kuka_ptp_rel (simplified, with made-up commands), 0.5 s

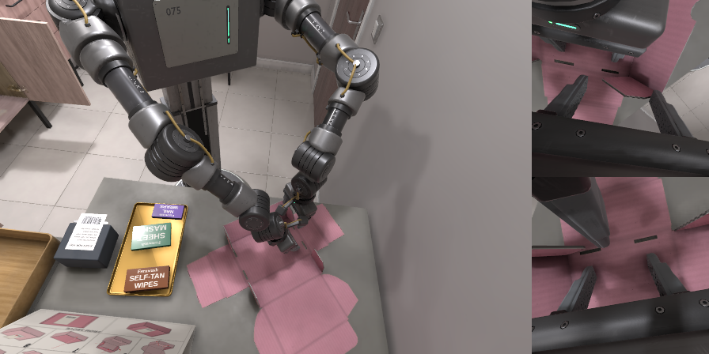R joints 71 -8 -126 41 -25 24 68, 588 80 18, 1 51 -86, 100 -1 0, 70. L joints 86 6 -123 75 -58 8 70, 537 113 78, -7 1 -100, -100 2 7, 85. Torso joints 866. Base. Camera 833 -240 874, -47 35 -81, 49 87 9

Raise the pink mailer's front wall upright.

R: PTP_REL {A1 1.03, A2 1.20, A3 0.61, A4 2.66, A5 -0.43, A6 -1.09, A7 0.19}
L: PTP_REL {A1 -1.22, A2 -2.92, A3 -1.26, A4 -10.84, A5 1.43, A6 3.20, A7 -5.79}
L: GRIP(83.9)
